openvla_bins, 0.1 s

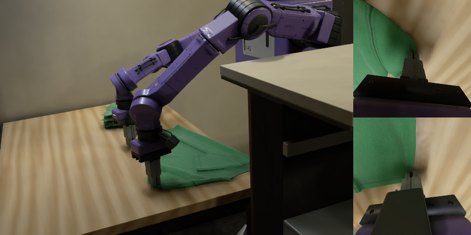R -156 82 1383, 7 95 31, -83 23 -51, 5. L -61 170 1100, 7 95 31, -83 23 -51, 2. Base. Camera 526, -8 -94 -32

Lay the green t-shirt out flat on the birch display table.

125 128 126 125 127 132 15 125 128 126 126 127 131 0 128 128 128
